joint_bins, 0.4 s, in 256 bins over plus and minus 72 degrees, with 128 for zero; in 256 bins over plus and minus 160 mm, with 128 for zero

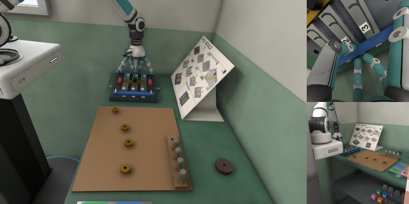R joints -50 46 90 -3 45 -46, 448 448 56, 2 -3 -100, -13 99 -3, 24, tips 0 -20 146, 101 -33 139, 12 16 146, -12 16 146, -93 -30 144. Torso joints 707. Base. Camera 601 -517 502, -3 83 -56, 99 9 8

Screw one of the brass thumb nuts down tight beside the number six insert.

128 128 128 128 128 128 49 128 128 128 133 127 124 128 129 129 127 128 129 122 125 124 128 128 128 128
